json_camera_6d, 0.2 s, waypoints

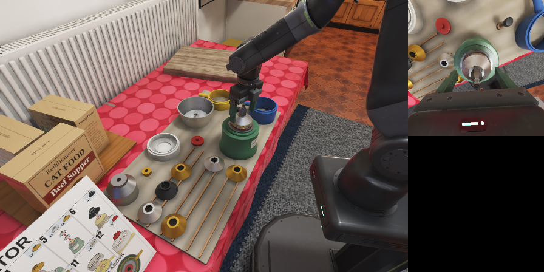R 138 -80 812, 0 72 69, 78 -43 46, 88. Base. Camera 687, 0 -72 -69
{"arm": {"position": [0.138, -0.080, 0.812], "rotation": [-0.628, -0.536, 0.564, 0.778, -0.432, 0.455], "gripper": 0.088}, "base": [0.000, 0.000, 0.000]}

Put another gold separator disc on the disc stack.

{"arm": {"position": [0.138, -0.081, 0.784], "rotation": [-0.558, -0.572, 0.602, 0.830, -0.384, 0.404], "gripper": 0.088}, "base": [0.000, 0.000, 0.000]}
